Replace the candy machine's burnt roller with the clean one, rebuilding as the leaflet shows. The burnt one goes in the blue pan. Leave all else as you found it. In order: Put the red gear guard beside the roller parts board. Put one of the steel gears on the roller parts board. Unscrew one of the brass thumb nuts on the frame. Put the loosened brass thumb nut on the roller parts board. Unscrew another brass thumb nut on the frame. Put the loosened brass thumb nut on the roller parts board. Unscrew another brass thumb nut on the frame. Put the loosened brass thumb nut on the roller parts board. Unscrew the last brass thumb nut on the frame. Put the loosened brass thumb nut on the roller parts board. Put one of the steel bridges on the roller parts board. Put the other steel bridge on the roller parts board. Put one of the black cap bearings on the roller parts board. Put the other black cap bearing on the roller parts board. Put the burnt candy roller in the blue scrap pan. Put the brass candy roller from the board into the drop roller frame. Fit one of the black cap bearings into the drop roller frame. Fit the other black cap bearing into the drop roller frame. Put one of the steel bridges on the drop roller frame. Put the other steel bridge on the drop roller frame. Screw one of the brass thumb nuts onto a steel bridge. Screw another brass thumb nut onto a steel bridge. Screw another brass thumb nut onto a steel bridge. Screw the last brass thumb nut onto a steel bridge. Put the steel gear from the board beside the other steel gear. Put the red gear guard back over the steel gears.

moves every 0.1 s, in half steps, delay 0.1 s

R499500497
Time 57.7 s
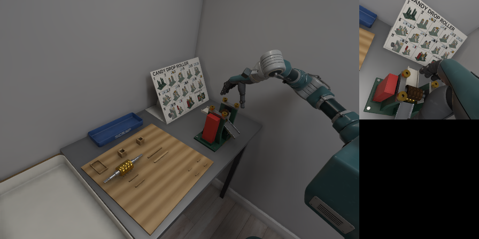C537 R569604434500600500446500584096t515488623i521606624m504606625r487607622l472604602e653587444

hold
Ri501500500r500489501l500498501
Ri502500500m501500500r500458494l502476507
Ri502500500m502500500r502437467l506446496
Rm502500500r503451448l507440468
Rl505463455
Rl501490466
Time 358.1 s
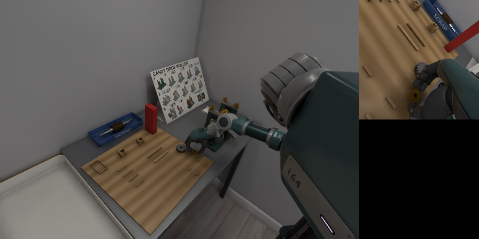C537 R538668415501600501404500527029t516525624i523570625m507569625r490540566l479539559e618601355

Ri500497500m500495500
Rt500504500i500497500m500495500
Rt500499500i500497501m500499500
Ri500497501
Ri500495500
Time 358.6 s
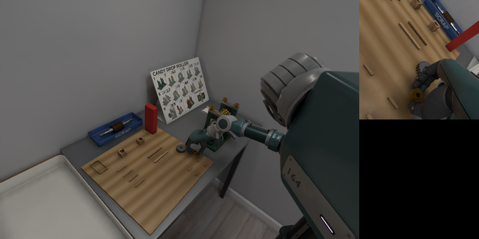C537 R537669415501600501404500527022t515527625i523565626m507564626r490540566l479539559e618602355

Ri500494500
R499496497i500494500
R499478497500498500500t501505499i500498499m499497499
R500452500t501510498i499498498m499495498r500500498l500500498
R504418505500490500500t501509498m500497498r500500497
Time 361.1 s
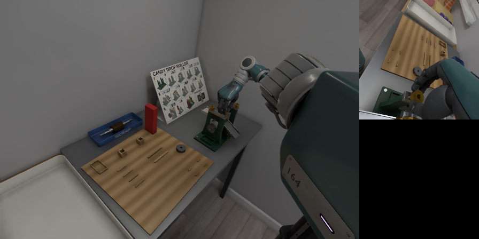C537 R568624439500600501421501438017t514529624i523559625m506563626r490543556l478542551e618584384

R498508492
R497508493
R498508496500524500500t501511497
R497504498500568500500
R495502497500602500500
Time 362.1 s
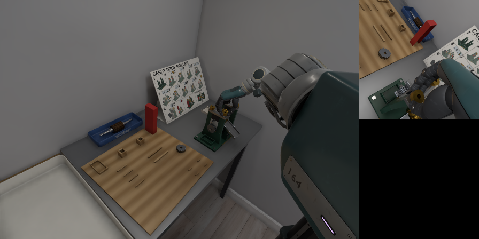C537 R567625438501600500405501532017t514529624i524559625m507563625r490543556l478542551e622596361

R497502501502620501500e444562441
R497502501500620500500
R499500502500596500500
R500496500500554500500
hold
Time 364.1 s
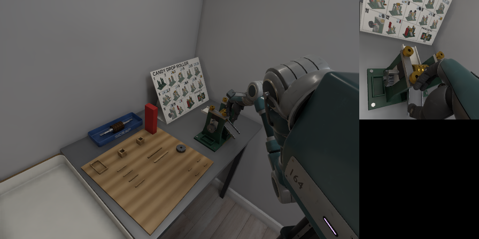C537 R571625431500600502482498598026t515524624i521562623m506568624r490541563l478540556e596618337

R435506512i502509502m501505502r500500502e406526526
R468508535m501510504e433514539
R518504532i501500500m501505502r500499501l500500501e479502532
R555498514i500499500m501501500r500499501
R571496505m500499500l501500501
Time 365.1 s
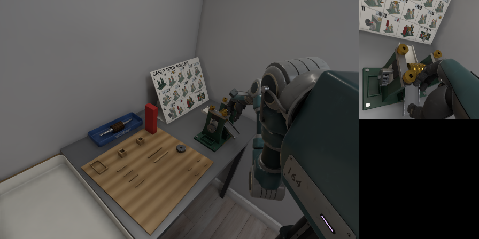C537 R576625432500600501481499598031t515523624i524570625m506569625r490540566l479539559e580623341

R424500487e388510505
R421502493500498500500i502507502e390504505
R434504514i502509502e426500519
R467508536i501503500m502510504e470498536
R519502535i500501500
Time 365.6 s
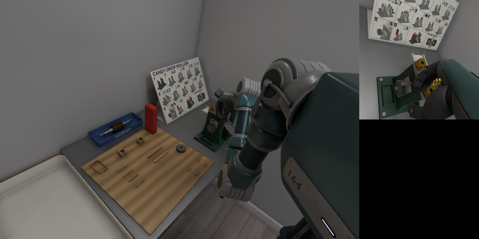C537 R561625432500600501481499598031t515523624i524570625m506569625r490540566l479539560e556625342

R556498515m500501500
R571496505m500499500
R568498503m499496499
R550500483m499494499
R524500463i498493499m500498500
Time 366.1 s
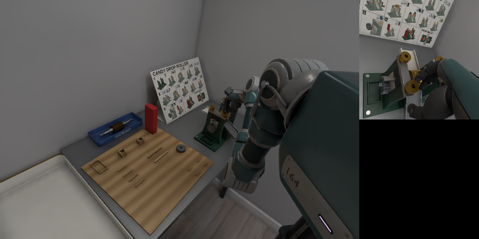C537 R574625437500600501481499598035t515523624i525575626m506570625r490540566l479539560e562624348

R482500464i499494499
R446500477i500494499m500501500
R424500487e454500487
R419502492i502505501
R434506514i502507502
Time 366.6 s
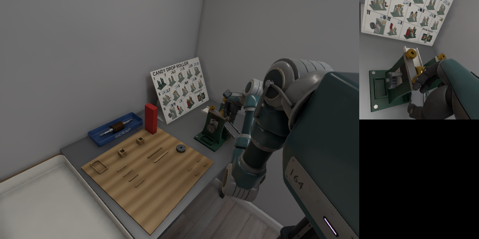C537 R568625430501600502482498598025t515523624i523564624m505562622r490540566l479539560e560625342

R468508535i501504501m502510504
R517502534
R554498516m500501500
R571498505m499499499
R568498503
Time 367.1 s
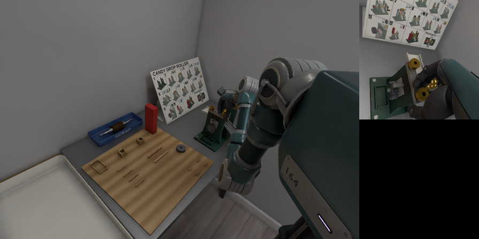C537 R567626436500600501481499598034t515523624i524570625m507575626r490540566l479539560e558625346

R551498484m499494498
R524500463i498493499m500498500
R483500462i498493499e480502472
R446500477m500501501e462502482
R422500486i500497499e454500487
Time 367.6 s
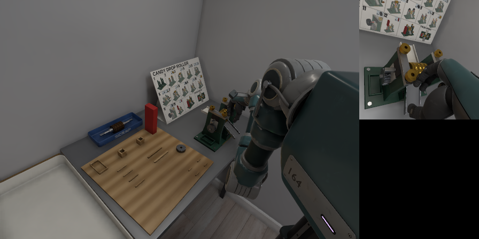C537 R575626431501600501482499598030t515523624i522566625m506569625r490540566l479539560e563625344

R419502492i501505501
R435506512i502507501
R468508535i501504501m501510503
R517504534m501506501
R548498517m501501500
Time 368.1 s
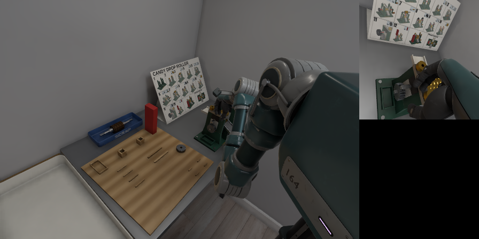C537 R561626434501600501481499598032t515523624i523569625m506571625r490540566l479539560e555625344

R539498512m500499500
R515498518m500496499
R500500516m499495499
R496500507
hold
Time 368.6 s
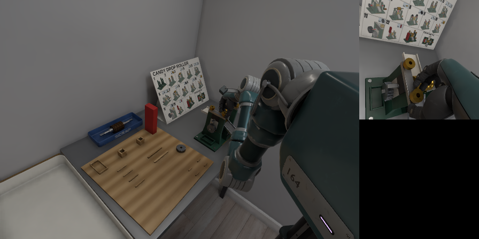C537 R568626439500600501481499598032t515523624i523570625m506570625r490540566l479539560e559624349

hold
Rm500501500
hold
R500500496
R505500484
R513500475
R534500483
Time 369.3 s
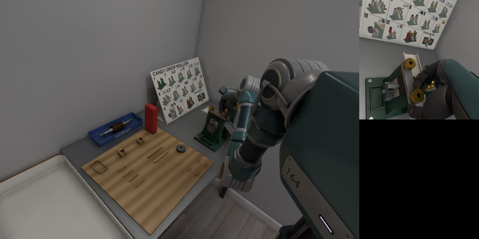C537 R568626438500600501481499598032t515523624i523570625m506570625r490540566l479539560e559624348

R551500496
R550500483498502499500i499494499m500497500e519500500
R527500463i499491499e502502478
R482500464
R448500478
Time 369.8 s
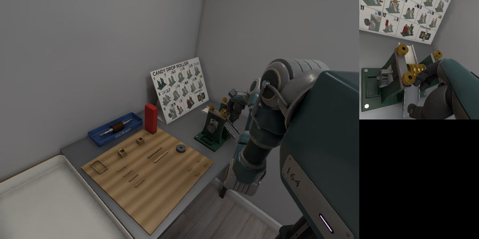C537 R576626433500600501481499598032t515523624i524570625m506570626r490540566l479539560e563625345

R427500489i501501500
R422502494i502508501
R435504515i502509502m501505501
R465508535m501511504
R515506534i500501500m502511503
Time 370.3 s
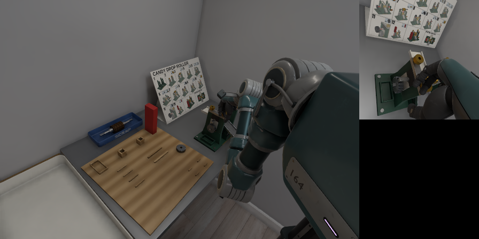C537 R562626431501600501482499598030t515523624i524570625m505565624r490540566l479539560e555625343

R553500517m501503501
R571498505m500499500e532500521
R569498509m499495499
R545498518i499496500m499494498
R512500523i498492499m500498499
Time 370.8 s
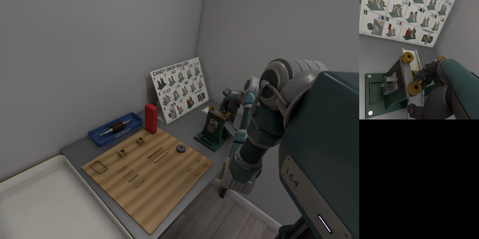C537 R572626436500600501481499598036t515523624i525577626m506571626r490540566l479539560e561625348

R472500511i499497500
R448500497
R458500489i500501500
R481500493
hold
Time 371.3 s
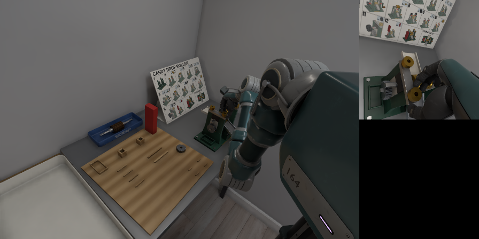C537 R568627439501600501481500598031t515523624i523569625m506569625r490540566l479539560e559624349

hold
R501498498
hold
R499498497500476500500
R499500497500434500500
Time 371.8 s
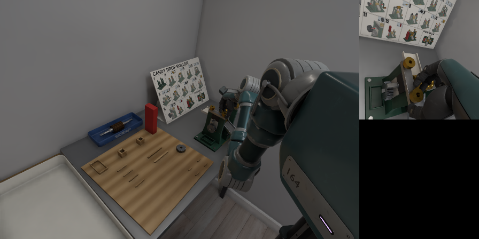C537 R568627439501600501481500598032t515523624i523570625m506569625r490540566l479539560e559624349

R503500499500402500500e591488542
R505500499500388500500
R503498499501386503500
R500498500501384503500e621452563
R498496499502386501500e647428562
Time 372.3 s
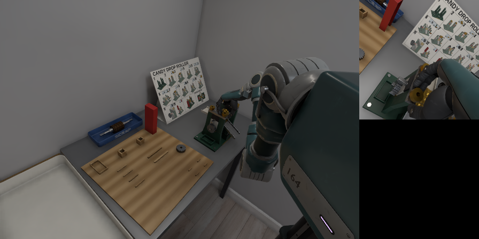C537 R568627439501600500419501558032t515523624i523570625m506569625r490540566l479539560e579621359

R499498497500386500500e657402568
R500498496499386502500e639380580
R499500497499386502500e598374593
R498500499499388502500e546394595
R497500498500388500500e513408596
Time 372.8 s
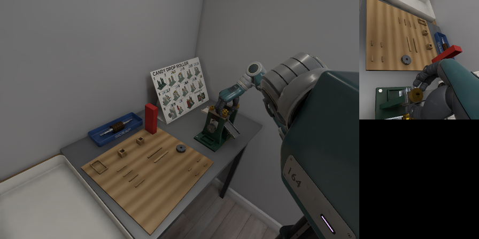C537 R568626439501600501407501464032t515523624i523570625m506569625r490540566l479539560e612597376

R497498498500388500500
R499498497500386500500
R498498496497410501500e477450558
R498498496498452499500
hold
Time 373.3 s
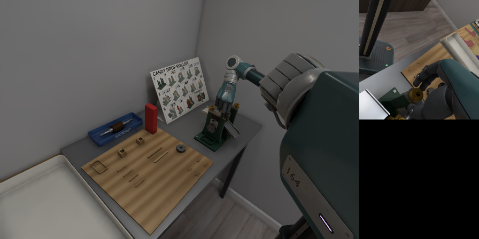C537 R567627439500600501474501403032t515523624i523570625m506569625r490540566l479539560e612579395

hold
hold
Rt500503500i500498500m500498500
R497500498502504501500t500505500i500496500m500496500
R498500499502508501500i500496500m500496500
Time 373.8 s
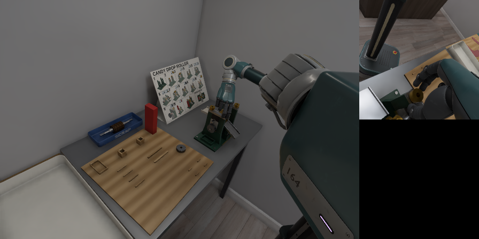C537 R568627439501600501480501402031t515524624i523570625m506569625r490540566l479539560e612578396

R499498497500516500500t500504500i500495500m500496500
R499498497500554500500t500504500i500495500m500496500
R499500497500594500500t500504500i500495500m500496500
R500500496500618500500t500501500i500499500m500499500
R500500496500624500500t501507498i499497499m500497498r500500499l500501499
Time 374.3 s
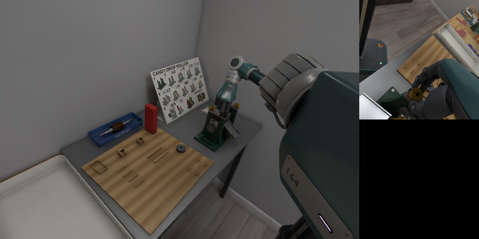C537 R567627439501600501447501415020t514529625i524564626m506564626r490540566l479539560e614582390

R499500497500624500500t502512496i499495498m500494497r500500497l501500497
R498500496500624500500t502513496i499494498m500492497l501500497
R498500496502624501500t502513496i499493498m499491497r500500497l501500497
R498500496502624501500r500500497l501500497e497550398
R498500496500624500500r500500497
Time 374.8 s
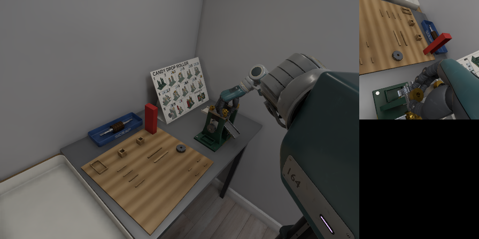C537 R568627439501600500400501506018t515531624i524563625m506564625r490540563l479539557e621594366

R497500498500622500500r500500497l500500498e465554421
R497500498500622500500e444562437
R497500498500624500500r500501497l500501498
R498500499501624498500e405568476
R498498499501616498500
